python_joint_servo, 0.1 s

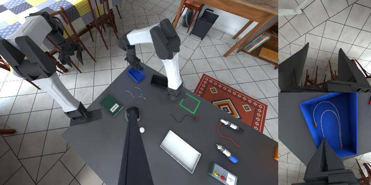R joints 35 31 91 63 89 11, 326 -101 14, -8 -3 -100, -40 91 0, 2. L joints 0 27 73 82 87 -3, 399 297 116, -3 -5 -100, 5 100 -5, 75. Camera -104 -14 621, 38 -9 -92, -24 -97 0
right.servo_j([0.606, 0.536, 1.589, 1.095, 1.552, 0.190])
right.gripper.move(0.002)
left.servo_j([-0.005, 0.468, 1.270, 1.435, 1.526, -0.057])
left.gripper.move(0.075)

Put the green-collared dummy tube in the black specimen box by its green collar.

right.servo_j([0.606, 0.517, 1.580, 1.100, 1.552, 0.194])
right.gripper.move(0.000)
